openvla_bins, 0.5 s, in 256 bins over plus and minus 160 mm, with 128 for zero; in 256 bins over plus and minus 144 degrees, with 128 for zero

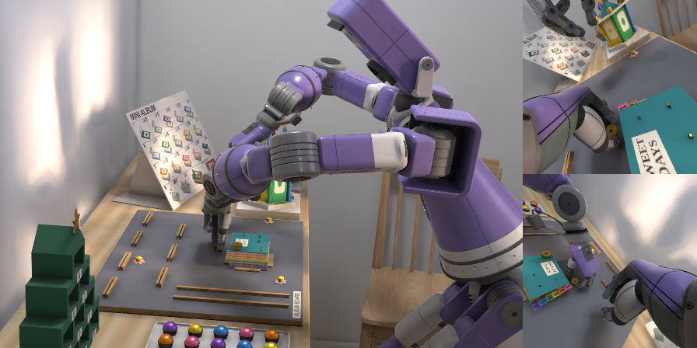R -43 5 2047, -6 96 28, -92 5 -38, 13, tips 15 33 124, 23 61 125, 6 61 125, -10 41 66. L -103 171 1980, -6 96 29, 16 29 -94, 19, tips 15 -28 124, 24 -61 126, 6 -63 125, -10 -40 66. Base. Camera 763, 6 -96 -28

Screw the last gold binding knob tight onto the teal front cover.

128 128 128 128 128 128 38 128 128 128 128 128 128 128 128 128 128 128 128 129 119 125 128 128 128 2 129 120 126 128 132 127 128 133 127 128 128 124 128 128 128
